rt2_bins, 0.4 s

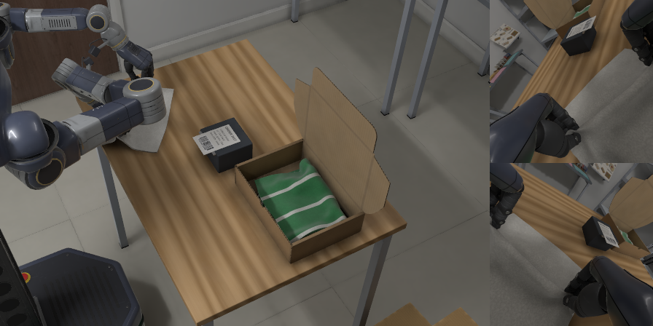R 354 110 52, 0 1 -100, 88 -48 -1, 0, tips 13 39 125, 17 54 127, 3 52 125, -12 47 122, -28 49 109. L 470 260 52, -1 0 -100, -71 71 0, 0, tips 16 -37 124, 19 -53 126, 3 -49 125, -13 -47 122, -28 -49 109. Base. Camera 53 -1228 1380, 31 59 -75, 89 -46 0

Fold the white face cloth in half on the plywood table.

0 151 113 173 131 125 152 255 128 128 128 128 128 128 128 128 128 128 128 128 128 128 128 137 122 173 123 130 151 255 128 128 128 128 128 128 128 128 128 128 128 128 128 128 128 128 128 128
